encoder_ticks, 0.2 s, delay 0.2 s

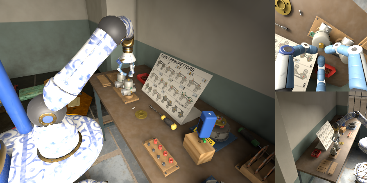R joints 3 45 59 82 -39 75 -30, 499 275 1011, 0 -1 -100, 2 100 -1, 19, tips 0 -18 133, 15 9 133, -15 9 133. Torso joints 537. Base. Camera 118 -483 1410, 44 73 -52, 86 -50 2
2083,2560,2716,2984,1602,2902,1702,19,0,-18,133,15,9,133,-15,9,133,537,0,0,2048

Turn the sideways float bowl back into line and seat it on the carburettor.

2083,2560,2716,2984,1602,2901,1703,142,0,-77,148,71,41,147,-71,41,147,537,0,0,2048
